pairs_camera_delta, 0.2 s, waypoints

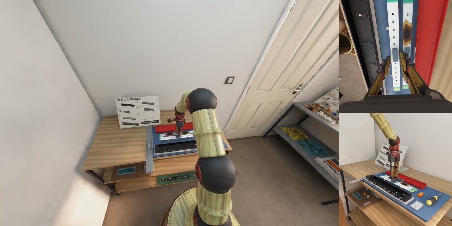R 79 177 1018, 0 74 67, -14 -66 74, 30. Camera 901, 0 -74 -67

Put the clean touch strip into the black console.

position x=+0 y=+3 z=+2 rotation rx=-0.1 ry=+0.0 rz=+0.0
